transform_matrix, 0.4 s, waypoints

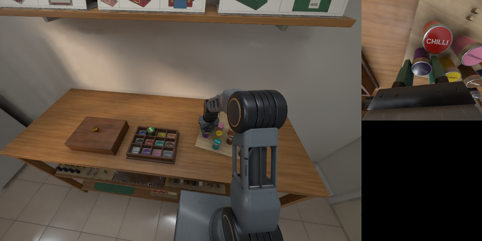R 513 87 941, 0 0 -100, 34 -94 0, 41. Base. Camera 18 176 1569, 66 8 -75, 13 -99 0
matrix: 0.939 0.344 0.000 0.513 0.344 -0.939 -0.004 0.087 -0.002 0.004 -1.000 0.941; gripper: 0.041
base: 0.000 0.000 0.000

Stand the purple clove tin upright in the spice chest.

matrix: 0.939 0.344 0.000 0.512 0.344 -0.939 -0.004 0.089 -0.001 0.004 -1.000 0.952; gripper: 0.030
